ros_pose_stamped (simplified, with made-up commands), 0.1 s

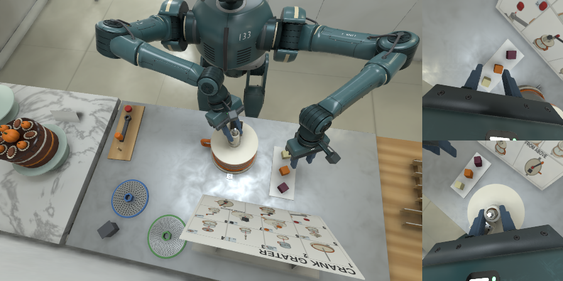R 435 78 974, 30 38 -87, 78 -62 0, 31. L 478 307 927, 23 13 -97, 48 -88 0, 45. Base. Camera 742 106 1648, -37 -14 -92, -19 98 -7
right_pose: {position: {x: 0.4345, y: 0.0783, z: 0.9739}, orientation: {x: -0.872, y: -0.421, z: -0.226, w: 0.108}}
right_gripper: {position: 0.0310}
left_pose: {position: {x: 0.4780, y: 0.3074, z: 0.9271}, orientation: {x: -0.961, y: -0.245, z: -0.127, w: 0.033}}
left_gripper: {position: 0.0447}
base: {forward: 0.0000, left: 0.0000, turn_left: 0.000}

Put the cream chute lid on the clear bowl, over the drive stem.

right_pose: {position: {x: 0.4345, y: 0.0781, z: 0.9702}, orientation: {x: -0.871, y: -0.422, z: -0.227, w: 0.105}}
right_gripper: {position: 0.0003}
left_pose: {position: {x: 0.4780, y: 0.3074, z: 0.9272}, orientation: {x: -0.961, y: -0.245, z: -0.127, w: 0.033}}
base: {forward: -0.0001, left: 0.0001, turn_left: 0.000}
